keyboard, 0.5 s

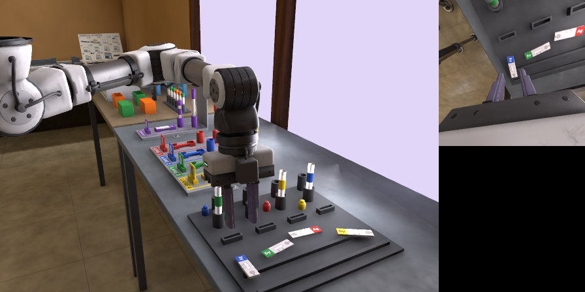R 36 339 522, 6 99 -14, 94 -1 34, 32. Base. Camera 1239, 0 36 93, 100 1 0

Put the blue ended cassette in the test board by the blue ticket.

> d6 f41 s18
